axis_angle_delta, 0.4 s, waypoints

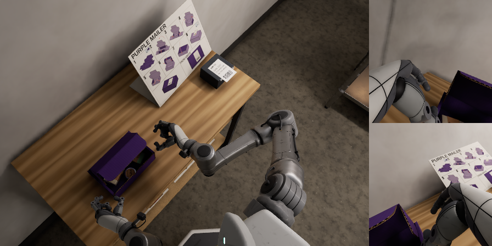R 567 -186 144, 64 56 -52, 72 -67 16, 21, tips 15 24 122, 17 77 124, 7 47 80, -10 44 71. L 531 96 132, 69 -50 -53, -68 -70 -22, 21, tips 15 -25 122, 17 -77 124, 7 -47 80, -11 -43 71. Base. Camera 170 115 1303, 27 -33 -90, -74 -67 2

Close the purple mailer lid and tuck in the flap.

right position: 6.9 -2.3 2.7; rotation: -0.31 0.49 0.82 17.4; gripper: 2.2; thumb: 0.0 0.0 0.0; index: -0.1 0.0 0.0; middle: 0.0 0.1 0.0; ring: 0.0 0.0 -0.1
left position: -4.5 -2.7 -0.4; rotation: 0.87 0.27 -0.42 16.3; gripper: 2.2; thumb: 0.0 0.0 0.0; index: 0.0 0.0 0.0; middle: 0.0 0.0 0.0; ring: 0.0 0.0 0.0
base: 0.0 0.0 0.0
